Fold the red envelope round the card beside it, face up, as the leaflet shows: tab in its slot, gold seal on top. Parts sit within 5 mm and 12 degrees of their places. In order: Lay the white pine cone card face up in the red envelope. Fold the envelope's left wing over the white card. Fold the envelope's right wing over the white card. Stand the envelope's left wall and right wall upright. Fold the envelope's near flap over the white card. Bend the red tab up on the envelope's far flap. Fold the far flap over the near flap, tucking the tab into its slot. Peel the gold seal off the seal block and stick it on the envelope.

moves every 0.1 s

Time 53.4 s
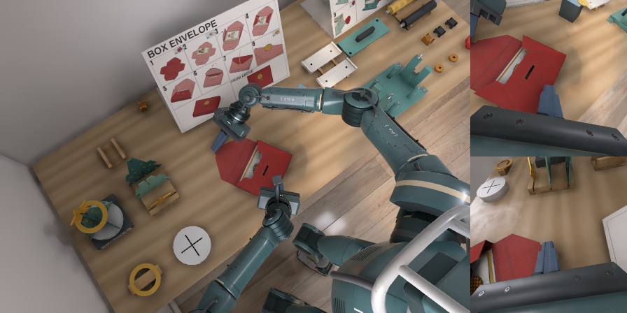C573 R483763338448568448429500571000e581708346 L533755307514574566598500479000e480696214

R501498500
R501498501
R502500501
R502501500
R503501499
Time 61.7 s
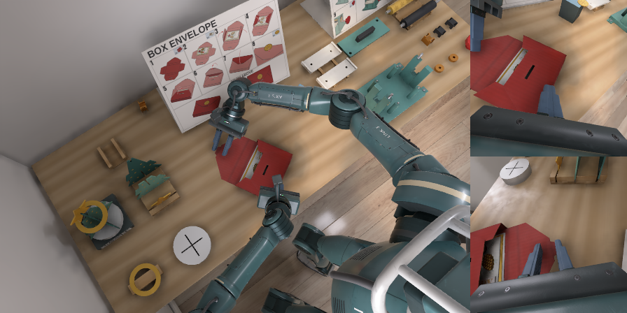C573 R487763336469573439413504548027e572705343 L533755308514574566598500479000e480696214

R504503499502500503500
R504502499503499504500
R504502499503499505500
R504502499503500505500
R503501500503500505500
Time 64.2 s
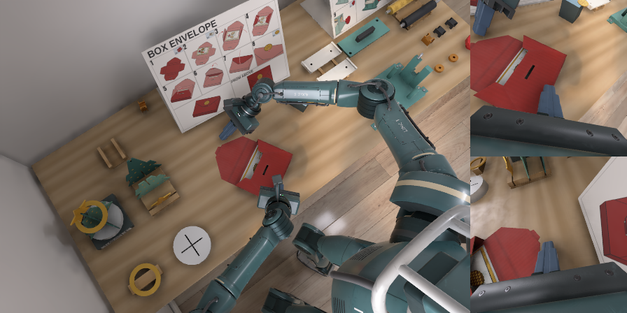C573 R489763348442573463445500584000e590704350 L533755308514574566598500479000e480696214

R505503494
R505502494
R504499495
R502496498
R501492500
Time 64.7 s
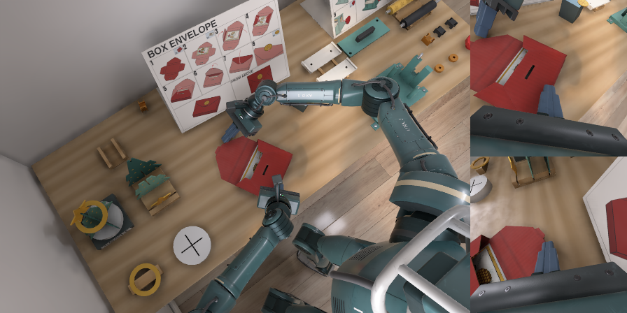C573 R491762345443573463445500584000e593703351 L533755308514574566598500479000e480696214

R502490500
R503489499
R505488498
R507488497
R508489495500499499500
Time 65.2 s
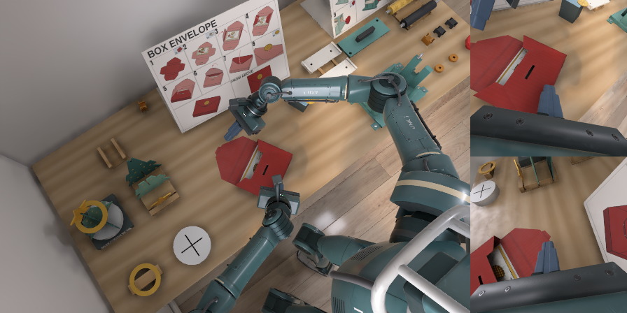C573 R493755344443573462445500584000e596700352 L533755308514574566598500479000e480696214

R508489497
R509491496
R509493497
R507494498
R501495504
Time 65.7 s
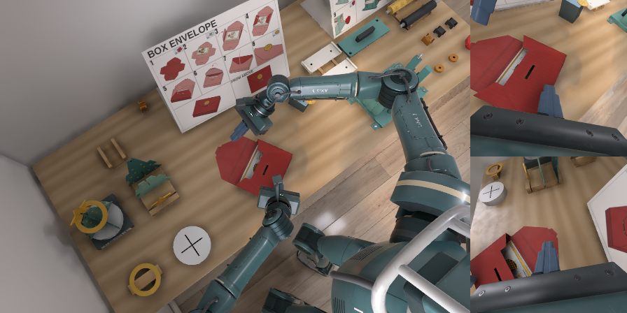C573 R498751342443573462445500584000e602697353 L533755308514574566598500479000e480696214

R495495510
R489494512
R487494510
R490496507
Re496495501
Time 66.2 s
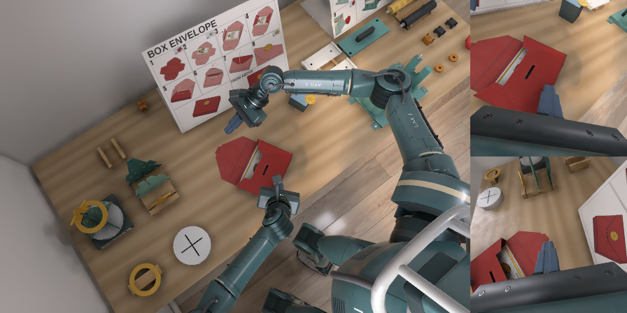C573 R493748347443573462445500583000e597697353 L533755308514574566598500479000e480696214

R499501502
hold
hold
hold
R490507496499493501500
R480514491499486502500
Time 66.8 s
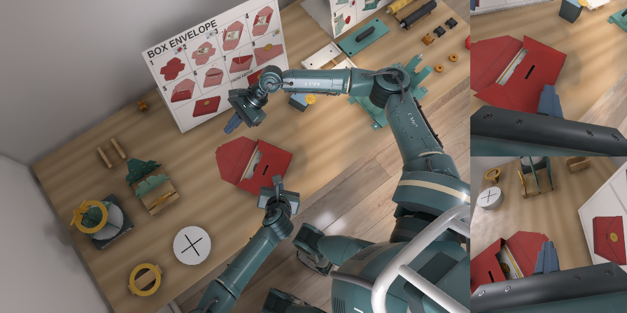C573 R492748347444573460442500581000e595697353 L533755308513574566598501479000e480696214

R476520488498484502500
R478522488498484502500
R482522488498483502500
R487521489499484502500
R492517493499491501500
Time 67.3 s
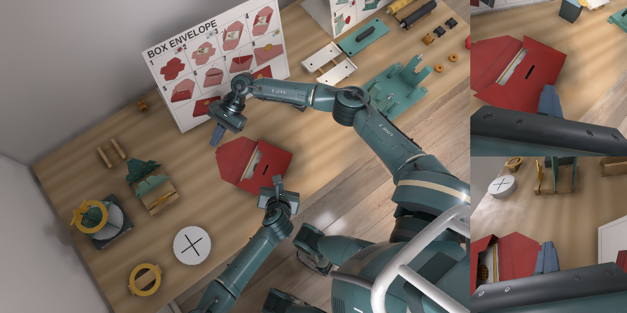C573 R481759340458570442419500559000e572704344 L533755308514574566598500479000e480696214

R496513497
R499510500500500500500
R501507500
R502504500
R503504499
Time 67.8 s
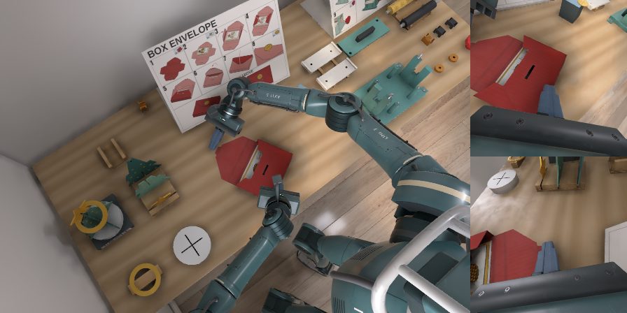C573 R481763339459569440418500557000e569706342 L533755308514574566598500479000e480696214

R504504499
R504503499
R504503499
hold
hold
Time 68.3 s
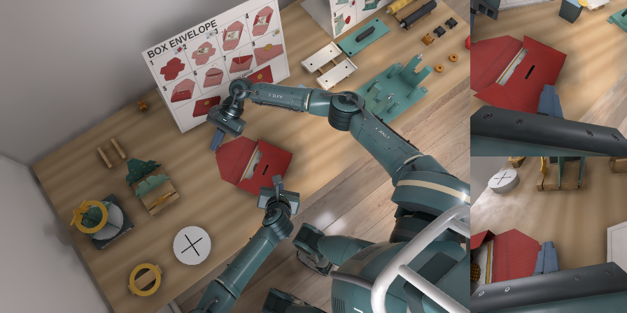C573 R482763338458569441418499557000e571706343 L533755308514574566598500479000e480696214

hold
R501501500
R501499500
R501496500
R502494500
R502493500
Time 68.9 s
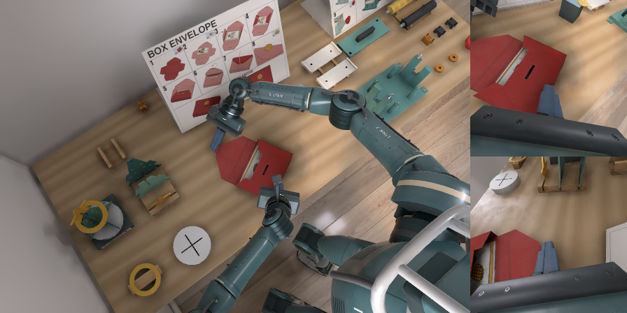C573 R482761338459569441418500557000e572706343 L533755308514574566598500479000e480696214

R502492500
R503491499
R504490499
R504489499
R505490499
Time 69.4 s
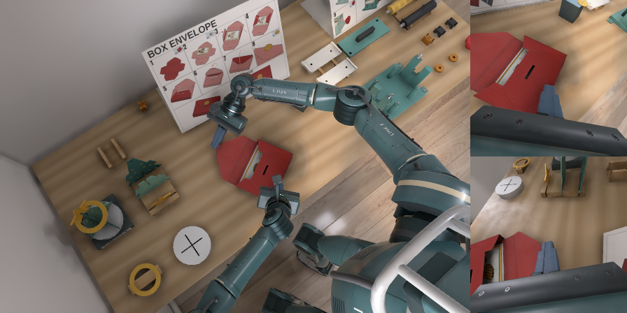C573 R483756338458569441418500557000e575703346 L533755308514574566598500479000e480696214

R504493499
hold
hold
hold
R504495499
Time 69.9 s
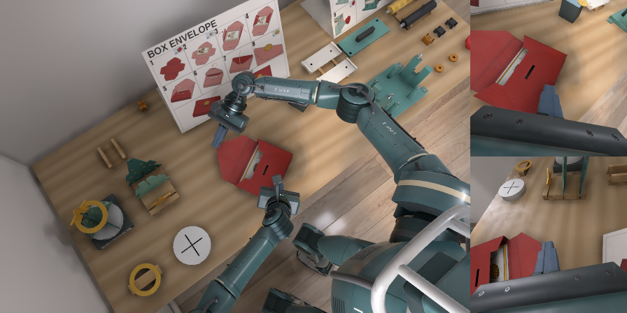C573 R484753337458569441418500557000e576703347 L533755308514574566598500479000e480696214

R507490498
R509487497
R510488496501499499500
R511488495
R511488495
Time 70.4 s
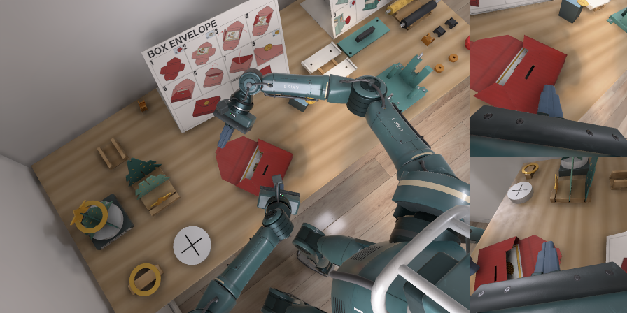C573 R489746335459570441418500557000e583700350 L533755308514574566598500479000e480696214

R512489495
R513490495
R512492495
R510495496
R506498497
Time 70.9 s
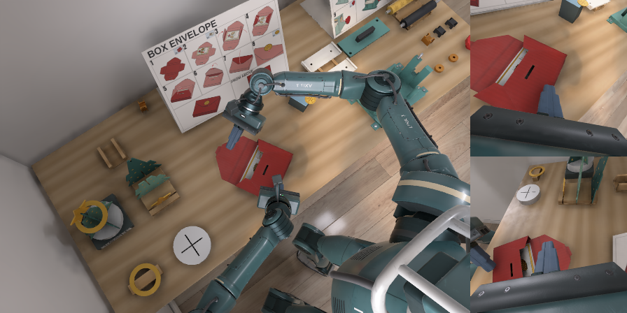C573 R495742332459570441418500557000e591697352 L533755308514574566598500479000e480696214

R503500499
hold
hold
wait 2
R487515506500497497526
R476530511499494493500
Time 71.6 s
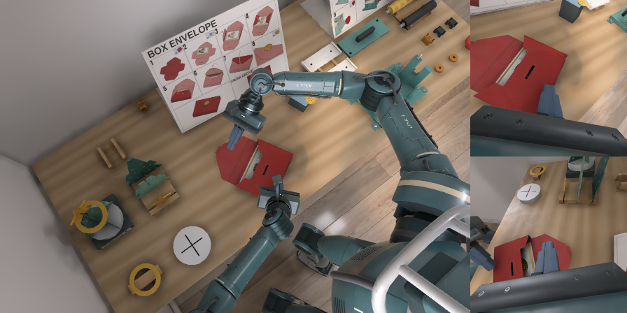C573 R494744333461570440417501555000e588698351 L533755308513574566598501479000e480696214

R473535511499493492500
R478533509500494494500
R487529505500497496500
R494525502
R498517502
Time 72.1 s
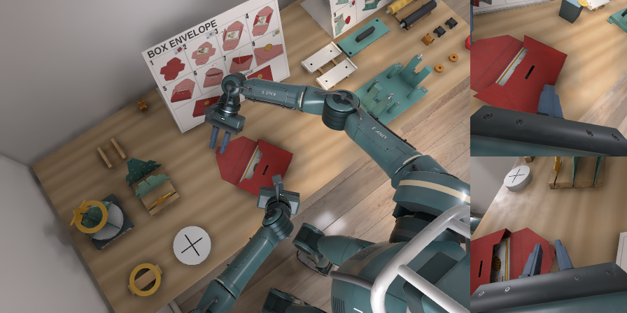C573 R485760336474573436413511548026e566703341 L533755308514574566598500479000e480696214

R499511501
R500507501
R500506500
R502504500
R503503499
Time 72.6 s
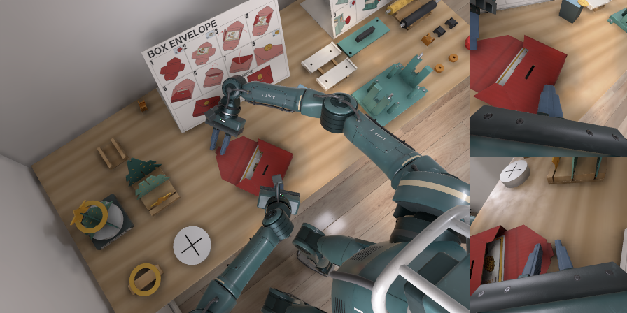C573 R485762336473573437413510548027e566704341 L533755308514574566598501479000e480696214

R505503498
R505503498
hold
hold
hold
R502503500500499499500
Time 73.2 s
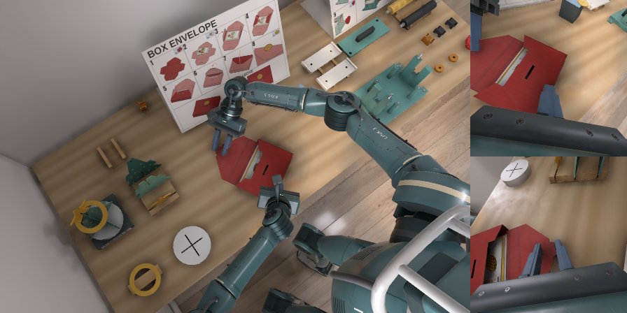C573 R486763336473573437413510549027e568705342 L533755308514574566598500479000e480696214

R504502499
R504502499
R505502498
R505502498501500502500
R505502498503499505500
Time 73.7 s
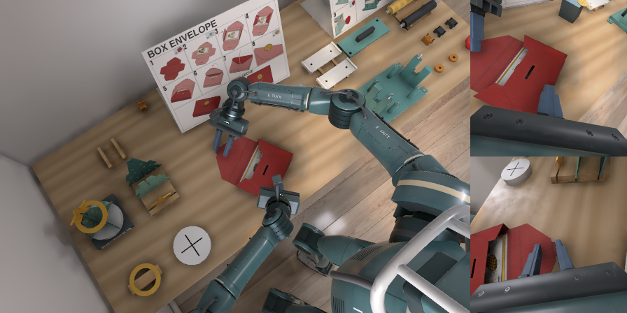C573 R487762335470573439413505549027e571705343 L533755308514574566598500479000e480696214

R505503499503499506500
R503502499503500506500
R502500500502500505500
R502500500502500505500
R502500500502500504500
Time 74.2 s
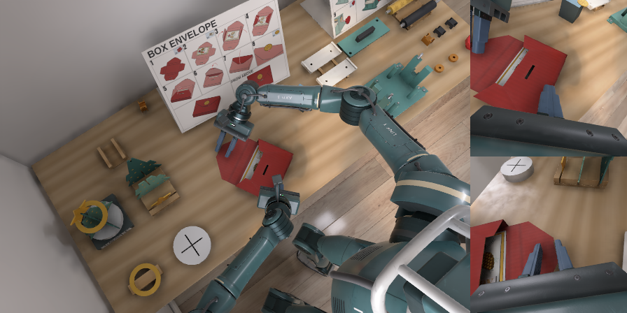C573 R489762335463573442413493548026e579706346 L533755308514574566598500479000e480696214

R502500500502500503500
R502501500501500502500
hold
hold
R502501499
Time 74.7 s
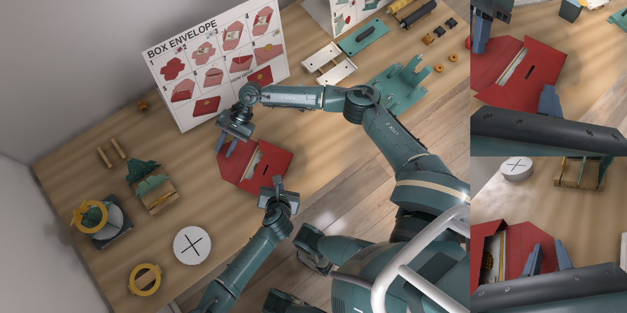C573 R489762334460572444413490548026e582706347 L533755308514574566598500479000e480696214

R504501499499499498500
R504502498499499497500
R504503498498500497500
R502504499498500496500
R501505500498500495500
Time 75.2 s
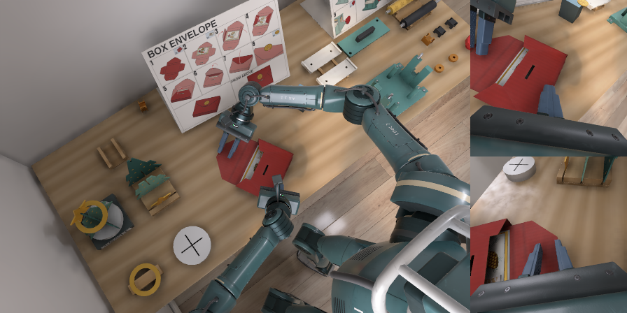C573 R491763334463573442413495548026e581706347 L533755308514574566598500479000e480696214

R500506500498500496500
R500507501498500497500
R501507501499499497500
hold
hold
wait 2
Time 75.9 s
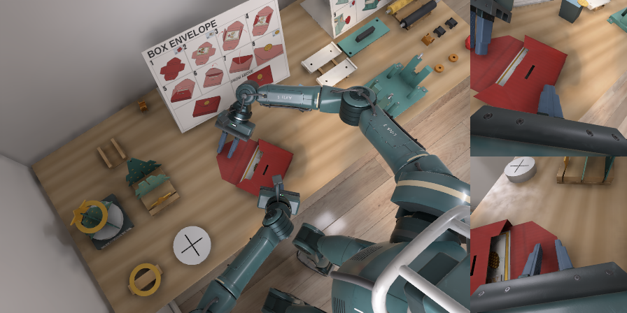C573 R491763334466572440412499548026e579706346 L533755308514574566598501479000e480696214

L499507499
L500502500
L502500499
L505500498
hold
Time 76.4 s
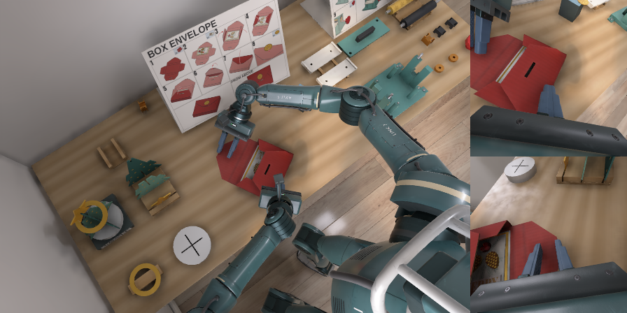C573 R490763334466572440412499548026e579706346 L534755307513575565598500480000e480696215

L502503499
L501508500
L501512499
L501512499
hold
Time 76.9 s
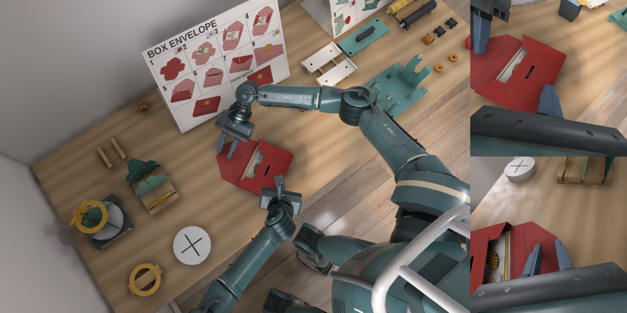C573 R490763334466572440412499548026e579706346 L534755307513574566598501480000e480697214

hold
L500506500
L500501500
L502497499e500493504
L505494498
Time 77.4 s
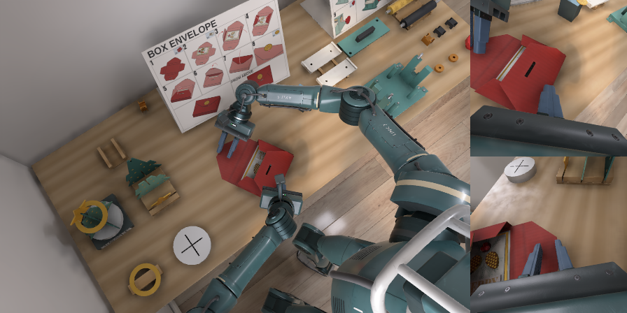C573 R490763334466572440412499548026e579706346 L535754307513575565598500480000e480695215

L508493496
L509493496
L503496500
L496500503
L492503504
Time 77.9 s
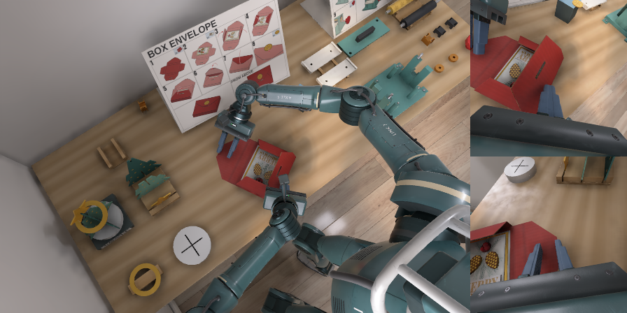C573 R490763334466572440412499548026e579706346 L536752306513575564598500480000e480694215

L491505504
L491507504
L493508503
L496507502
L499507501
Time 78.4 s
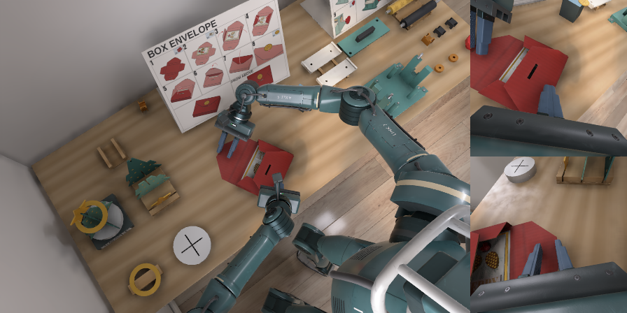C573 R490763334466572440412499548026e579706346 L533754308513575565598500480000e480695215

L501509500
L502512499
L502511499
hold
hold
hold
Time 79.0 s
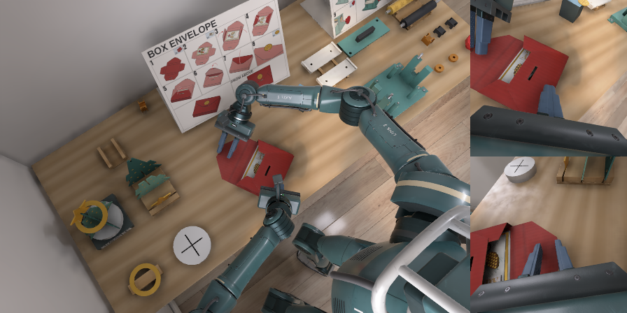C573 R490763334466572440412499548026e579706346 L533755307513574566598501480000e480697214

R500499502500502498474
R498492503500504499500
R491489506498506501500
R486491509497509501500
R483496510497510501500
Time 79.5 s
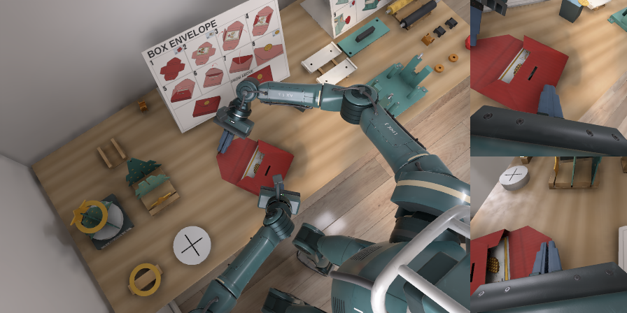C573 R487759336460571442417500556000e579705347 L533755308513574566598501480000e480697214

R483501510498509501500
R487506507
R492509504
R497511502500501500500
R501510501
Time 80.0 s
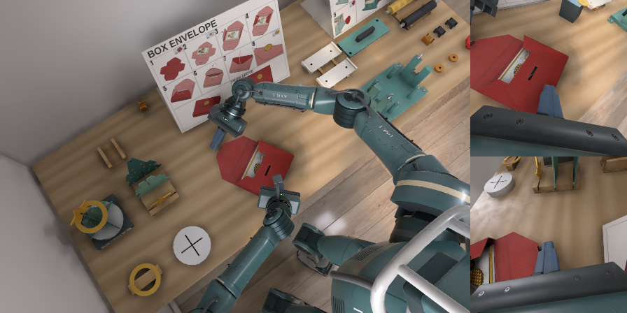C573 R482762339455570444422500563000e575707344 L533755308513574566598500480000e480697214

R505506498
R508501497
R507497498
R503494500
R502491499
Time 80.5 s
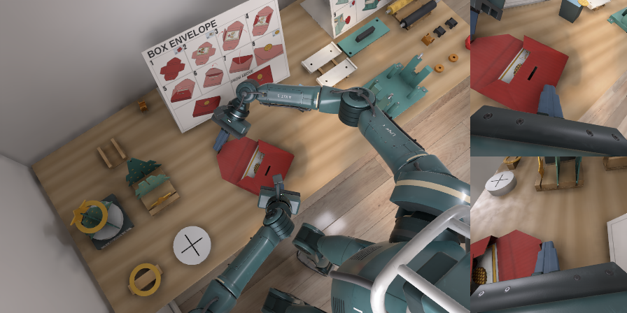C573 R484762338454570445423500563000e579707346 L533755308513574566598500480000e480697214

R503489499e505492505
R505486498e507490507
R507484497
R510483495
R514484494 L500511499
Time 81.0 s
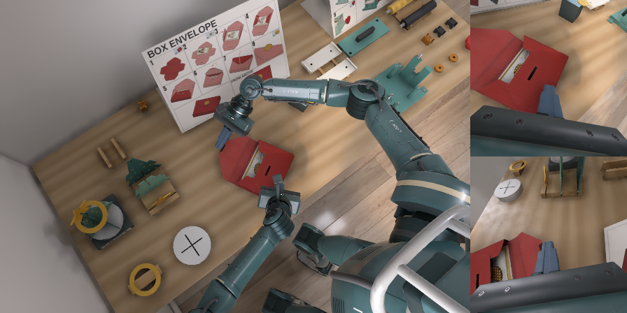C573 R487753337454569445423499564000e584702349 L533755308514574566598500480000e480697214

R517486492
R519489492
R520493491
R521496490500499499500
R522501490
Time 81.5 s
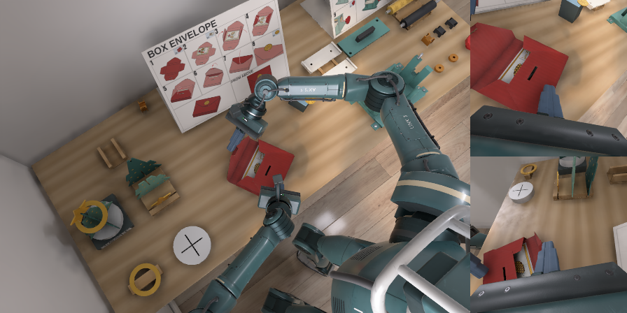C573 R496747332454569445423500563000e595698352 L533755308514574566598500479000e480697214

R521506491
R519510492
R516512493
R513513494
R508513496
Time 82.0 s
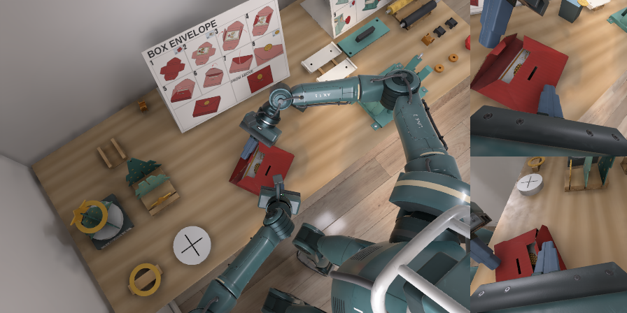C573 R506752327455569444422500563000e604698353 L533755308514574566598500479000e480697214

R498515501
R488516506
R485516510
R487515512
R490513512
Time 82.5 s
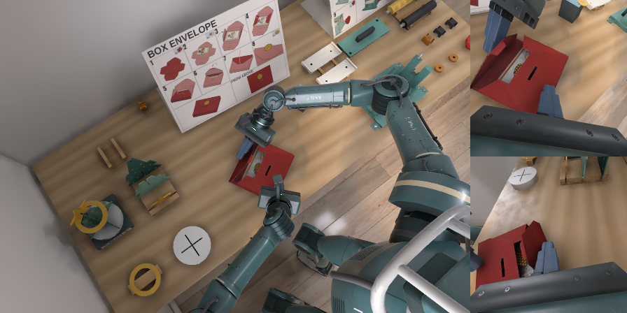C573 R502759330455569444422500563000e599703351 L533755308514574566598500479000e480697214

R492512511
R496509509
R499506506
R500503504
hold
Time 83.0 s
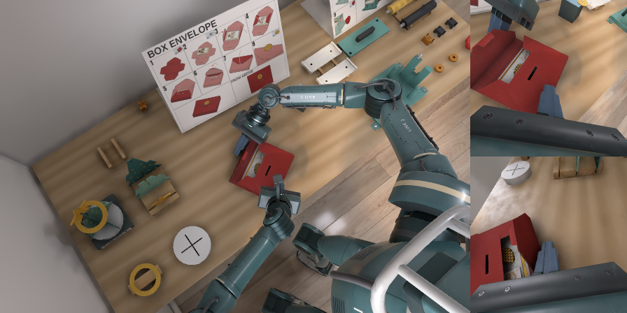C573 R500763334455570444422500563000e595705350 L533755308514574566598500479000e480697214

R500501501
hold
hold
R504501500
R507500499
